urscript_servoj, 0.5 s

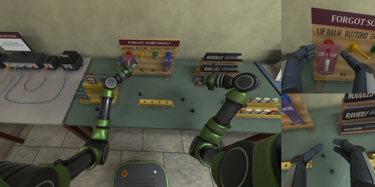R joints 34 17 129 62 -111 87, 551 -370 203, 70 -6 -71, -9 -100 0, 26, tips 0 -22 145, 12 21 146, -12 21 146. L joints -9 16 98 62 -44 36, 757 50 205, 99 -12 0, -12 -99 1, 65, tips 0 41 145, 12 -41 146, -12 -41 146. Torso joints 506. Base. Head -3 54. Camera 107 -5 703, 59 -3 -81, -5 -100 0
servoj([0.5897, 0.2923, 2.2564, 1.0770, -1.9364, 1.5151]) # right
rq_move(202) # right
set_thumb([0.000, -0.022, 0.145]) # right
set_index([0.012, 0.021, 0.146]) # right
set_middle([-0.012, 0.021, 0.146]) # right
servoj([-0.1586, 0.2786, 1.7191, 1.0874, -0.7632, 0.6356]) # left
rq_move(124) # left
set_thumb([0.000, 0.041, 0.145]) # left
set_index([0.012, -0.041, 0.146]) # left
set_middle([-0.012, -0.041, 0.146]) # left
set_torso([0.506])
set_base([0.000, 0.000, 0.0000])
set_head([-0.0477, 0.9388])

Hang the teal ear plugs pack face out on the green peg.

rq_move(201) # right
servoj([-0.0618, 0.0690, 2.0110, 0.9849, -0.8602, 0.6589]) # left
set_index([0.012, -0.039, 0.147]) # left
set_middle([-0.012, -0.039, 0.146]) # left
set_base([0.000, 0.000, 0.0001])
